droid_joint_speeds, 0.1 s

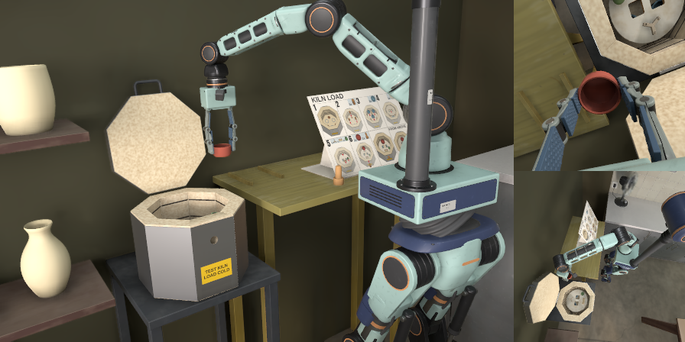R joints -57 40 -21 71 14 71 37, 456 415 1065, 1 0 -100, 2 100 0, 57. Torso joints 397. Base. Camera -823 891 1370, 87 -40 -28, -43 -90 -5

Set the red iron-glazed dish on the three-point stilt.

[-0.18, 0.35, 0.11, -0.60, 0.00, 0.22, 0.29, 0.65, 0.000, 0.000, 0.000, 0.00]
